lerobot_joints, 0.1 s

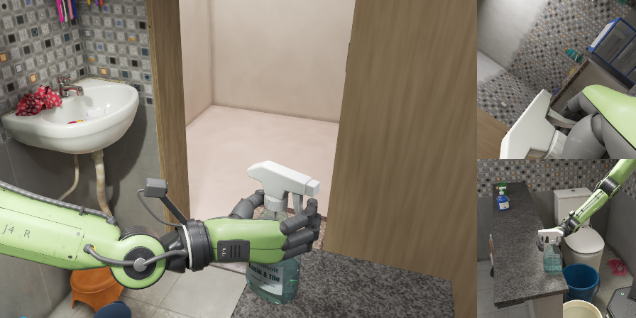R joints 11 28 50 26 117, 610 -414 162, 86 51 -1, 51 -86 0, 46, tips 15 17 124, 21 78 126, 4 77 125, -12 78 122. Torso joints 918. Camera 327 -843 506, 37 80 -48, 91 -42 1
{"j1.pos": 11.4, "j2.pos": 27.9, "j3.pos": 50.3, "j4.pos": 26.3, "j5.pos": 117.1, "grip.pos": 48, "thumb_x.pos": 15.3, "thumb_y.pos": 16.5, "thumb_z.pos": 124.2, "index_x.pos": 20.9, "index_y.pos": 77.8, "index_z.pos": 125.5, "middle_x.pos": 4.3, "middle_y.pos": 77.4, "middle_z.pos": 125.3, "ring_x.pos": -12.2, "ring_y.pos": 78.1, "ring_z.pos": 121.6, "t1.pos": 917.5}

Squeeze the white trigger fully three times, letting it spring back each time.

{"j1.pos": 11.4, "j2.pos": 27.9, "j3.pos": 50.3, "j4.pos": 26.3, "j5.pos": 117.1, "grip.pos": 43, "thumb_x.pos": 15.3, "thumb_y.pos": 19.5, "thumb_z.pos": 124.2, "index_x.pos": 20.9, "index_y.pos": 79.2, "index_z.pos": 125.5, "middle_x.pos": 4.3, "middle_y.pos": 72.4, "middle_z.pos": 125.3, "ring_x.pos": -12.2, "ring_y.pos": 73.1, "ring_z.pos": 121.7, "t1.pos": 917.5}
